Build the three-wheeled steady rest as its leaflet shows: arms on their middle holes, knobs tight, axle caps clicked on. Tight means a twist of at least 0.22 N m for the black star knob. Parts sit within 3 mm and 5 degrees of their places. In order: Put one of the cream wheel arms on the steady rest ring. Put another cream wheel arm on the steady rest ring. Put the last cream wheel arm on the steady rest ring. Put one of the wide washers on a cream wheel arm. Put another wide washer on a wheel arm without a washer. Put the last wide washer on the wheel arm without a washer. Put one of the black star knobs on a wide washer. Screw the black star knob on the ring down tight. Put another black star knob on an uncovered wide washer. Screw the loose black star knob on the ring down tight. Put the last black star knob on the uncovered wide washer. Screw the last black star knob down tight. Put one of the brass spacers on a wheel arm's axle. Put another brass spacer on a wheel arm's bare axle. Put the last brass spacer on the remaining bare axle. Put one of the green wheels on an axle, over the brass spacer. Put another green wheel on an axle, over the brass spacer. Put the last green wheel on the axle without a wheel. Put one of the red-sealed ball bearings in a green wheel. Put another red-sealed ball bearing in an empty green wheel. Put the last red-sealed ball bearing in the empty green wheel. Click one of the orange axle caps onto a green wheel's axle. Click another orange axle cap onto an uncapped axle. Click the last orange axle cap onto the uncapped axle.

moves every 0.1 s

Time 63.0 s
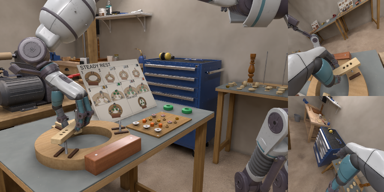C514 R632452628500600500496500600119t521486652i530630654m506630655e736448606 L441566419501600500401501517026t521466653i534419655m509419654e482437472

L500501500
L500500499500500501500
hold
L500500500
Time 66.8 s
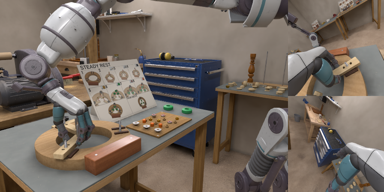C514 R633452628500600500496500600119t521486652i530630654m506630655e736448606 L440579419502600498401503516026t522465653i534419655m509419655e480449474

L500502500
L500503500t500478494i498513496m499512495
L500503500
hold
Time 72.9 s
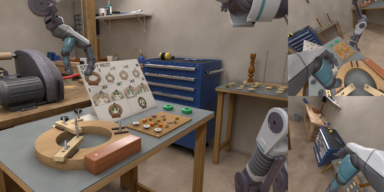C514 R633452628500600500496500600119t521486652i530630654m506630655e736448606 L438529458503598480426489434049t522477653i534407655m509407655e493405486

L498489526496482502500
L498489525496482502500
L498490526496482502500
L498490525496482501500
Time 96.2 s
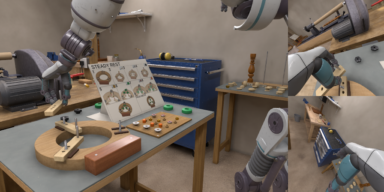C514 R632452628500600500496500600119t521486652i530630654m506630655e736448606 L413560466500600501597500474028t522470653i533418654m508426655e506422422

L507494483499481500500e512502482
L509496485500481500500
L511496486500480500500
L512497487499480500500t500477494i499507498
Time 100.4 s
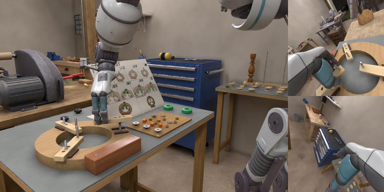C514 R633452628500600500496500600119t521486652i530630654m506630655e736448606 L460570444505600498494502600028t521470653i533418654m508426655e509436412

L500504501
L500504501
L500503500
hold
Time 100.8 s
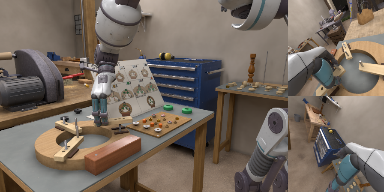C514 R632452628500600500496500600119t521486652i530630654m506630655e736448606 L460571444505600498494502600028t521470653i533418654m508426655e508437412

hold
hold
hold
L500502500e500504499
L500505499
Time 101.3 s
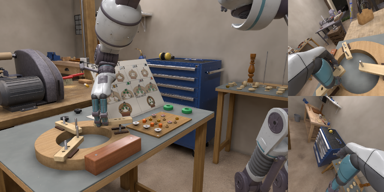C514 R633452628500600500496500600119t521486652i530630654m506630655e736448606 L460572444505600498494502600028t521470653i533418654m508426655e508438412

L500508499
L501509500
L500509501
L500509501
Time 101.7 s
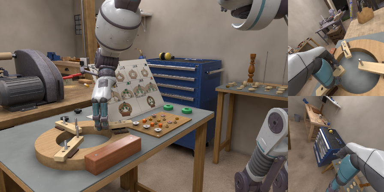C514 R633452628500600500496500600119t521486652i530630654m506630655e736448606 L460575444505600498494502600028t521470653i533418654m508426655e507440413

L500508500
L500507500
L499505500
L500503501
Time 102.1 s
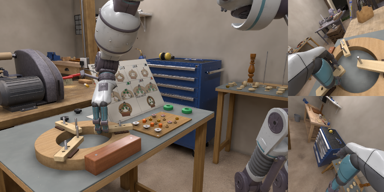C514 R633452628500600500496500600119t521486652i530630654m506630655e736448606 L460579444505600498494502600028t521470653i533418654m508426655e505441415

L500502500
L501501499
hold
L500501499
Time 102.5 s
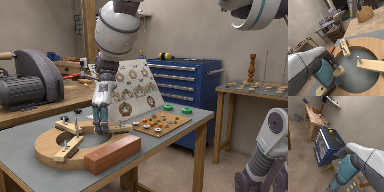C514 R633452628500600500496500600119t521486652i530630654m506630655e736448606 L460579444505600498494502600028t521470653i533418654m508426655e505441415

hold
L500502500
L500502501
hold
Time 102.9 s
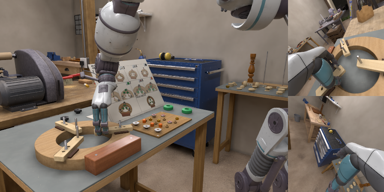C514 R633452628500600500496500600119t521486652i530630654m506630655e736448606 L460580444505600498494502600028t521470653i533418654m508426655e505442415

L500501500
hold
hold
Lt500482496i500505499m500511496
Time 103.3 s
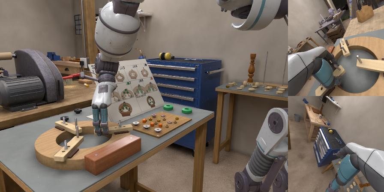C514 R633452628500600500496500600119t521486652i530630654m506630655e736448606 L460580444505600498494502600028t521470653i533418654m508426655e505442415

Lt500494499i500502500m500504499
Lt500501500i500499500m499500500
Lm500499500
Li500499500
Lt500501500i500499500m500499500
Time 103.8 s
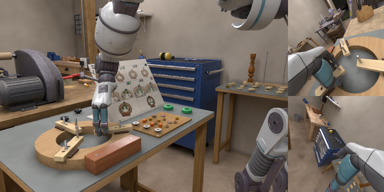C514 R633452628500600500496500600119t521486652i530630654m506630655e736448606 L460580444505600498494502600032t522472653i533417654m508424655e505442415

Lt500503500i500497500m500497500
Lt500506500i500493500m500491499
Li500493500m500488499
Lt500502500i500496500m500489499
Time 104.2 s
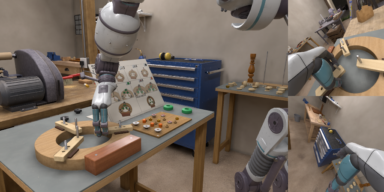C514 R633452628500600500496500600119t521486652i530630654m506630655e736448606 L460580444505600498494502600040t521476653i533412654m508418655e505442415

Lt500498500
Lt500497500
L500499500t500497500m501499500
L500496500e502501497
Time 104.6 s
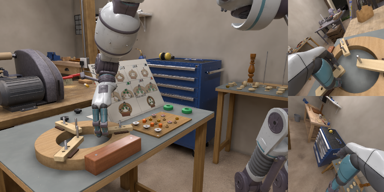C514 R633452628500600500496500600119t521486652i530630654m506630655e736448606 L460580444505600498494502600045t522475653i533409654m509410654e505442415

L500492500e504498495
L500486500e506494495
L500479499e508489494
L500473500e510486492
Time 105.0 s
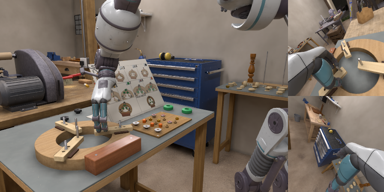C514 R632452628500600500496500600119t521486652i530630654m506630655e736448606 L460574444505600498494503600044t522474653i533409654m509410654e507439413

L501470501e511485491
L501473499e510487493
L500480499e508490495
L500490500
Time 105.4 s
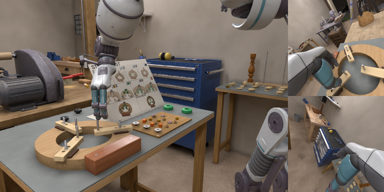C514 R633452628500600500496500600119t521486652i530630654m506630655e736448606 L460563444505600498494502600044t522474653i533409654m509410654e512434409

hold
hold
L499500500
hold
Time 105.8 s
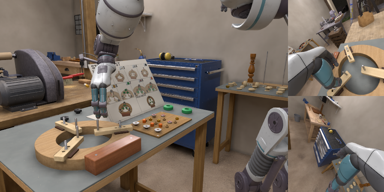C514 R632452628500600500496500600119t521486652i530630654m506630655e736448606 L460562444505600498494502600044t522474653i533409654m509410654e512433409

Lt500504501i500495502m499505498
Lt499516502i496482503m498520485
Lt500525502i495469501m498535461
Lt500533498i492469497m500529450
